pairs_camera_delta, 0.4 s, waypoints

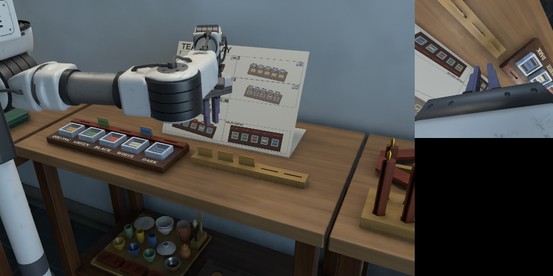R 10 -51 1102, 4 89 46, -87 26 -42, 16. Base. Camera 1377, -4 -89 -46

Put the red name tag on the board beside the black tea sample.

position x=+59 y=+22 z=-14 rotation rx=+0.6 ry=+10.0 rz=+5.0 | base forward=+0 left=+0 turn_left=+0.0
